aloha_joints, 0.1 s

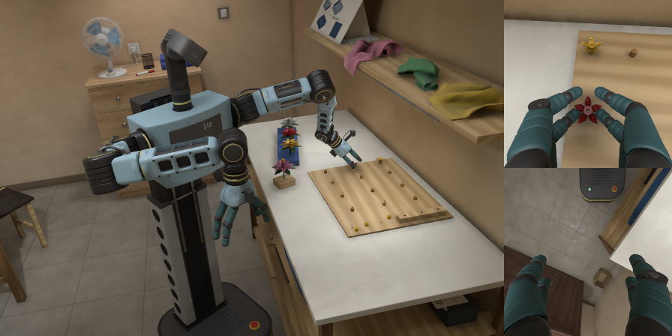R joints 111 33 -96 86 -73 97 143, 504 -139 327, 0 0 -100, 0 100 0, 112, tips 19 -66 131, 19 66 131, -19 66 131, -19 -66 131. L joints 115 50 128 99 -37 -41 -38, 187 727 45, 29 57 -77, 89 -45 0, 16, tips 19 17 131, 19 -15 131, -19 -20 131, -19 20 131. Torso joints 726. Base. Camera 1199 -626 956, -69 53 -48, 64 76 -8
[2.000, 0.865, 2.228, 1.735, -0.639, -0.724, -0.669, 0.14, 0.019, 0.017, 0.131, 0.019, -0.015, 0.131, -0.019, -0.020, 0.131, -0.019, 0.020, 0.131, 1.941, 0.583, -1.667, 1.501, -1.270, 1.701, 2.494, 1.00, 0.019, -0.066, 0.131, 0.019, 0.066, 0.131, -0.019, 0.066, 0.131, -0.019, -0.066, 0.131, 0.726, 0.000, 0.000, 0.000]

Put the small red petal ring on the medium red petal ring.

[2.002, 0.864, 2.225, 1.736, -0.640, -0.726, -0.668, 0.11, 0.019, 0.015, 0.130, 0.019, -0.013, 0.130, -0.019, -0.013, 0.130, -0.019, 0.013, 0.130, 1.941, 0.582, -1.667, 1.500, -1.270, 1.701, 2.494, 1.00, 0.019, -0.066, 0.131, 0.019, 0.066, 0.131, -0.019, 0.066, 0.131, -0.019, -0.066, 0.131, 0.726, 0.000, 0.000, 0.000]
